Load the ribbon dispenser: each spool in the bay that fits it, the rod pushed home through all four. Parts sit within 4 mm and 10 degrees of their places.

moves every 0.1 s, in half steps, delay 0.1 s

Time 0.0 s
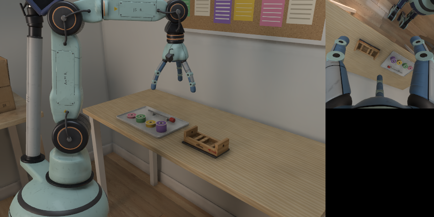C522 R511576495500600500429500571142t500418647i571541647m429541647e426517481

hold
B500498500
B499493499
B498485498
B497478497
B496472496
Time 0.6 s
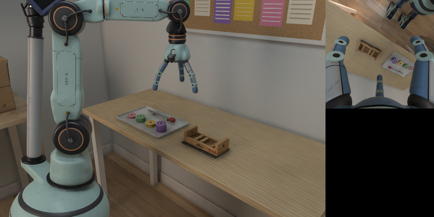C522 R514576491500600500430500571142t500418647i571541647m429541647e429517476

B495469496
B495467496
B495467496
B495469496
B496473496
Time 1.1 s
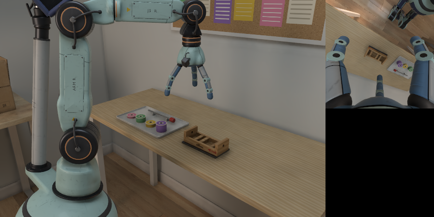C522 R525576475500600500431500572142t500418647i571541647m429541647e440517462

B497477496
B498483497
B498490499
hold
hold
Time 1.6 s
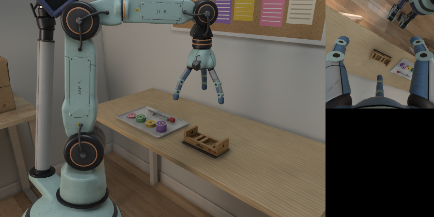C522 R530576467500600500431500573142t500418647i571541647m429541647e444517456

hold
hold
hold
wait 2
Rt500501499i497498500m503498500
Rt500513504i487492504m513492504
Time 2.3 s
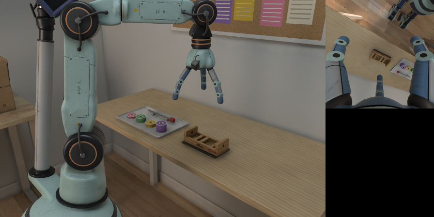C522 R530576468500600500431500573142t500418647i571541647m429541647e444517456

Rt500531508i486492504m514492504
Rt500531507i487492503m513492503
Rt500534502i490495501m510495501
Rt500538495i493496500m507496500
Rt500538490i493497499m507497499
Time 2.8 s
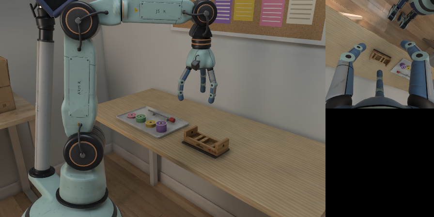C522 R530576468500600500431500573086t500467653i552530651m448530651e444517456

Rt500536484i494497499m506497499
Rt500532478i494497498m506497498
Rt500528475i494496498m506496498
Rt500523475i494496498m506496498
Rt500517479i495497498m505497498
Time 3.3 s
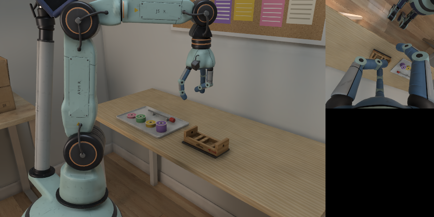C522 R530576468500600500431500573062t500520620i542524648m458524648e444517456

R500500503500502500500t500508483
R493506515502510503500t500503489
R485512530505522507500
R474522554507540510500t500500497
R463530577509556513500
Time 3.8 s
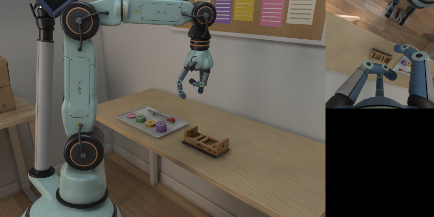C522 R527578472497600502441496580063t500528602i539522647m461522647e444517455

R456538594511568519500
R452540602510574522500t500500501
R451542605508576526500
R448542607506578530500
R448544607506578533500
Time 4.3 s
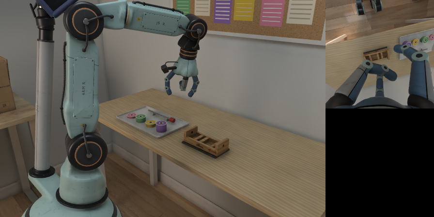C522 R513589502482597517511485598063t500528602i539523647m461522647e447517454

R448544607504576534500
R449544606501574536500
R451546608497574538500
R451546608496572539500
R449546606495570542500
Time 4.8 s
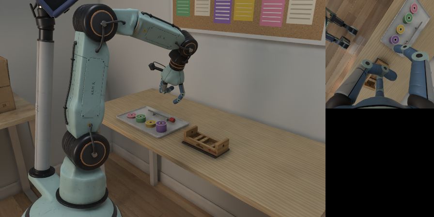C522 R499601531468589531573503568063t500528603i539523647m461522647e455519459

R449548606492570545500
R451548605490566546500
R451550605489564547500
R451552605485562549500
R452554602485560552500
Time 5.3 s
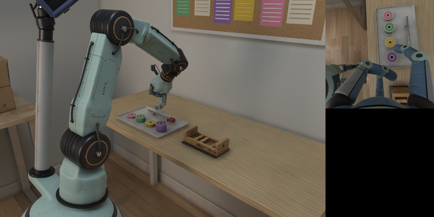C522 R484614559455577544589545513063t500528602i539522647m461522647e465524472

R452556602485558552500
R455560600482554551500
R457564596482550551500
R461564581485542545500
R468560566486534536500
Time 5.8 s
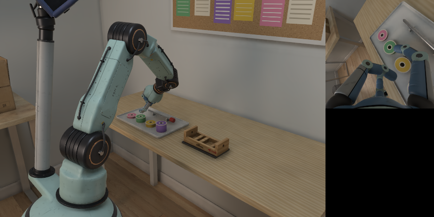C522 R471630585445563555554577466063t500528602i539522647m461522647e473536491

R481546543492522523500
R490532524498512514500
R497518509500506507500
hold
hold
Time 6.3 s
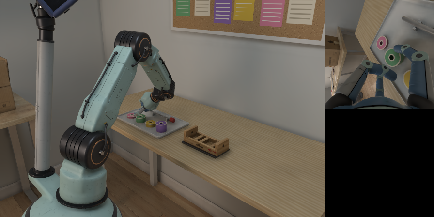C522 R468637591444558559540581457063t500528603i539522647m461522647e475542497

hold
hold
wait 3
R501508502
R500516503499500498500
R500526503
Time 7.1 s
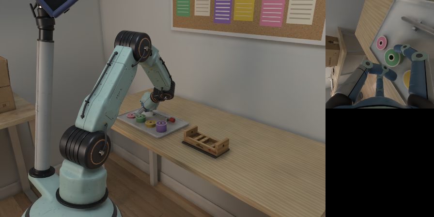C522 R468638591444558559540581458063t500528603i539522647m461522647e475542498

R498534501
R498536501500502500500
R498532501
R500524500
R500516500
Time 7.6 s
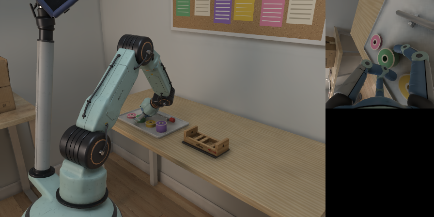C522 R468647592445559559540581457063t500528602i539522647m461522647e477547502

R500508500
hold
hold
hold
Ri487492500m513492500
hold
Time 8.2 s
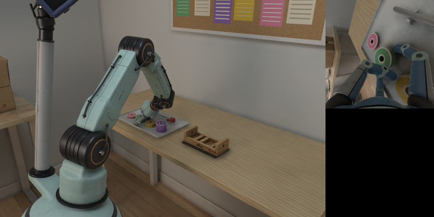C522 R468648592445559559540581457062t500528602i538522647m462522647e477547502

Ri487492500m513492500
Ri485493499m515493499
Ri484495498m516495498
Ri484497497m516497497
hold
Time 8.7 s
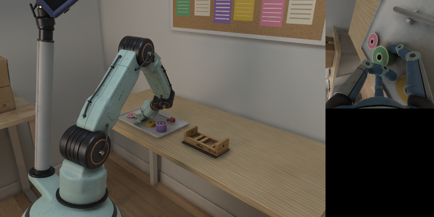C522 R468648592445559559540581457050t500528602i532514649m468514649e477547502

hold
hold
R502488499499500498500
R507474495498500497500
R519456485492500491500
R532444473483500485500
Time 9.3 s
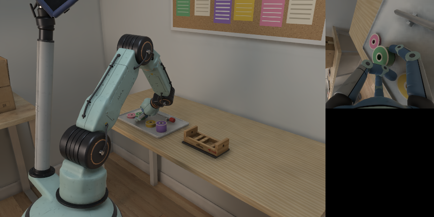C522 R470643591447562557543578455050t500528602i532514649m468514649e476544499

R547438460474498477500
R560442446467498470500
R570456439463500465500
R575466436458500461500
R576476437458500461500
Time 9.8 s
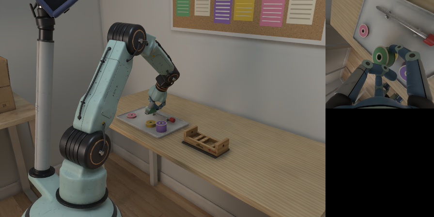C522 R487631575468588534561547436050t500528602i532514649m468514649e470533488

R577484436458500461500
R578490434457500459500
R576492435455500460500
R576496435455500460500
R576500435457500459500
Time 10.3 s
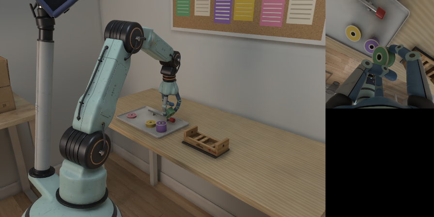C522 R509628557502600498569498427050t500528602i532514649m468514649e469533487

R576504435457500459500
R575506436457500459500
R569510442459498463500
R559512449464498466500
R541510461474500477500
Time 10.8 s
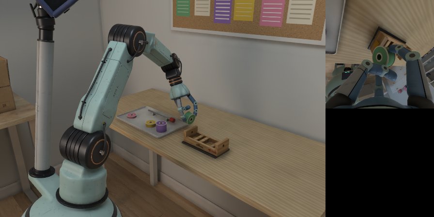C522 R529629540534587465560451437050t500528602i532514649m468514649e472537493

R527508476483500485500
R514506488490500492500
hold
hold
R499500498499500498500
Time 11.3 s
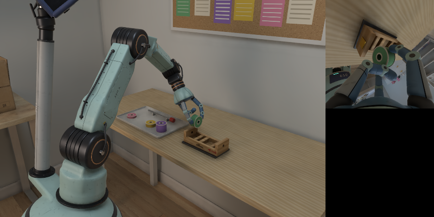C522 R533630536540581458556442441050t500528602i532514649m468514649e473539495

hold
hold
hold
hold
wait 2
R500506500
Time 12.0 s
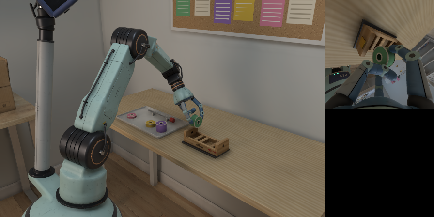C522 R533630536540581457556441441050t500528602i532514649m468514649e473539495

R499516498
R496526498501500502500
R495534496
R496538498
R498538501
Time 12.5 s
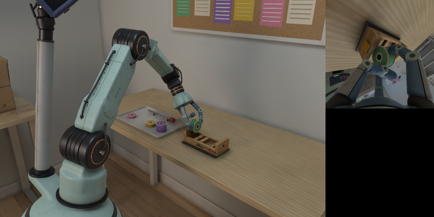C522 R532637536540581458556442441050t500528603i532514649m468514649e474541496

R498536501
R498534501
R500524500
R500518500
R500516500
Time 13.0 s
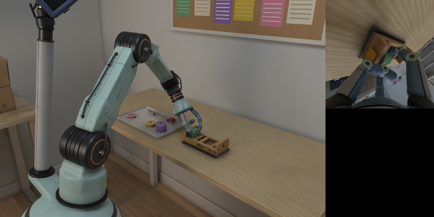C522 R532644536540581458556442441049t500528602i530517649m470517649e475543499

hold
hold
hold
Ri508504500m493504500
Ri513508500m487508500
Ri515509499m485509499
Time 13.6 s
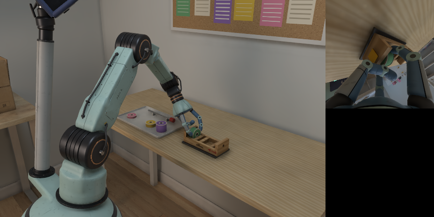C522 R532645536540581458556442441054t500528602i534519649m467518649e475544499

Ri509505499m491505499
Ri499500499m500500499
Ri495498499m505498499
Ri495498499m505498499
Ri497499499m503499499
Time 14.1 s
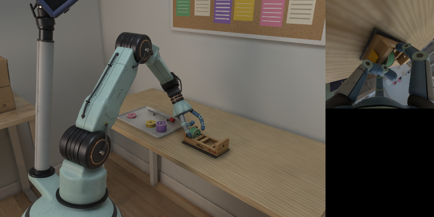C522 R532645536540581458556442441066t500528602i542524648m459523648e475544499

Ri498499499
hold
hold
R497490502
R493476507502500503500
R478458520510500510500
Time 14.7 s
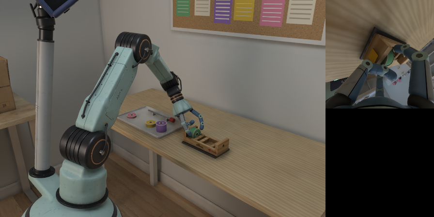C522 R531643537539582458556443440063t500528603i539522647m461522647e474543499

R462448536516500516500
R442450553523500523500
R426456569532500532500
R414470577537500535500
R409480583538500537500
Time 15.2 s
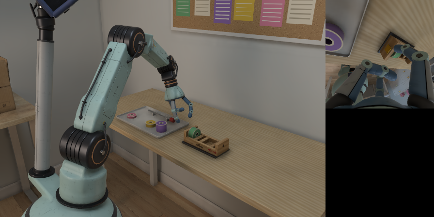C522 R513631552519596480567473430063t500528602i539522647m461522647e469536493

R409492583539500539500
R407500584542500539500
R407504584542500539500
R409506583540500540500
R407510584540502540500
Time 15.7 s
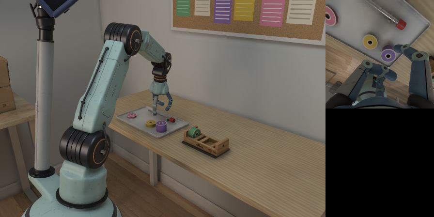C522 R487631576484597516568522430063t500528602i539522647m461522647e467535493

R409514586541502537500
R407518584541500537500
R411520582541500537500
R419522576537502535500
R430524564532502532500
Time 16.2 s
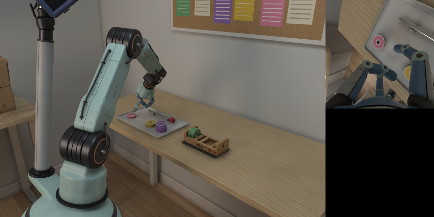C522 R462634599455576546553565445063t500528602i539522647m461522647e468541500

R449520545526500523500
R467514530517500515500
R484508516508500509500
hold
hold
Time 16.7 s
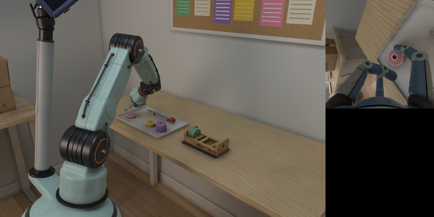C522 R453637607446563555544577454063t500528602i539522647m461522647e468545505

hold
R498510501502502499500
R498520501
R498528501
R500536503500502500500
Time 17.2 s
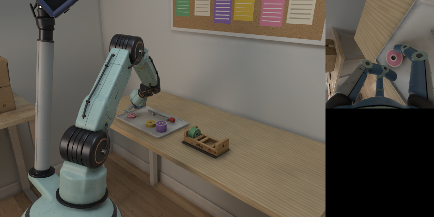C522 R453640607447563556544578455063t500528602i539522647m461522647e469547506

R500538503
R500534500
R502526499
R500518500
R500508500
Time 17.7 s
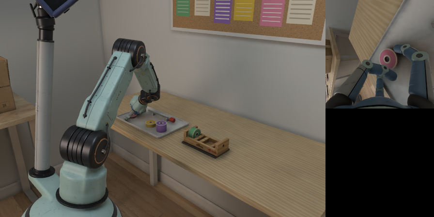C522 R453648607447563557543578454063t500528602i539522647m461522647e470551510

hold
Ri500501500m500502500
hold
Ri500502500m499504499
hold
R502500496i500503501m499505500
Rm498504501
R503502498
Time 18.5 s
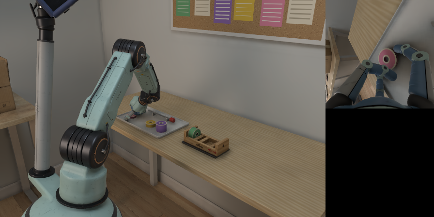C522 R454649607447563557543578454063t500528602i539522647m461523646e470551510

R503502498i501503500m498503502
hold
hold
hold
Ri492495500m508495499
Ri486491500m515491499
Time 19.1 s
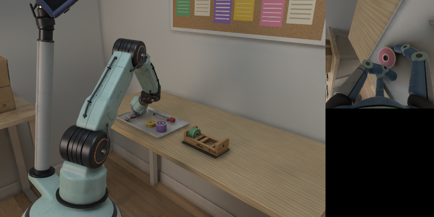C522 R454648606447563557543578454063t500528602i539523647m461522648e470550509

hold
hold
Ri491499499m509499499
hold
hold
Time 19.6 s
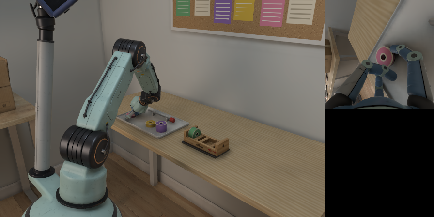C522 R454649606447563557543578454051t500528603i533516648m468516648e470551509

hold
hold
R502490499502498499500
R507476493504496495500
R521458481511488488500
